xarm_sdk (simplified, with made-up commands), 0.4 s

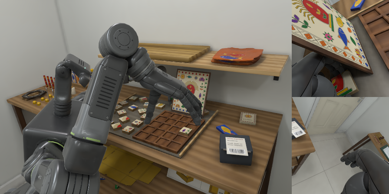R 490 -290 1174, 0 0 -100, 100 0 0, 96, tips 15 -12 123, 21 106 124, 4 106 125, -13 107 122, -28 104 102. L 581 504 828, -6 -13 -99, -92 39 0, 45, tips 15 -16 124, 24 -76 125, 6 -75 125, -10 -40 65, -22 -39 59. Base. Camera 454 -778 1450, -4 91 -40, 100 1 -9
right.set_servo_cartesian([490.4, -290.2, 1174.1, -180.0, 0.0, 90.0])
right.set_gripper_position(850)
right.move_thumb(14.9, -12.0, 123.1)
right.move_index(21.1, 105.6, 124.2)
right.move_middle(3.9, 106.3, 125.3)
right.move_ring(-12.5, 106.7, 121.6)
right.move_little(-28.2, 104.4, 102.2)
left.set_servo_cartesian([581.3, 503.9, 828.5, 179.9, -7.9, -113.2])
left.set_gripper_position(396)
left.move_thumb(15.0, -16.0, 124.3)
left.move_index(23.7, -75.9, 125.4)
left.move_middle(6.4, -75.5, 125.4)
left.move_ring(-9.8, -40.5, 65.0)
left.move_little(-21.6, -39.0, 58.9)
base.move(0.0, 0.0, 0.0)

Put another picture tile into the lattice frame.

right.set_servo_cartesian([490.3, -290.1, 1174.3, -179.9, -0.1, 90.0])
left.set_servo_cartesian([590.3, 526.6, 861.2, 180.0, -7.9, -113.0])
left.set_gripper_position(257)
left.move_thumb(16.1, -28.4, 122.3)
left.move_index(23.2, -69.8, 124.8)
left.move_middle(6.4, -68.5, 123.3)
left.move_ring(-9.7, -40.4, 60.9)
left.move_little(-20.2, -40.0, 54.7)
